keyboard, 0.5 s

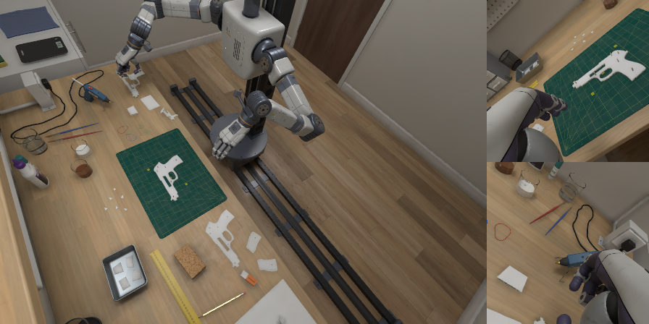R -448 794 949, 0 100 0, -81 0 -58, 18, tips 17 24 107, 17 70 108, 6 44 75, -10 40 66, -21 39 60. L 27 759 544, 0 100 0, 82 0 58, 96, tips 15 12 123, 21 -106 124, 4 -106 125, -13 -107 122, -28 -104 102. Base. Camera 948, 10 84 53, 99 -12 0

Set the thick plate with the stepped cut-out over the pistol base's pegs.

R> a44 f48 w87 x4 thumb 0 2 0 index 0 -1 0
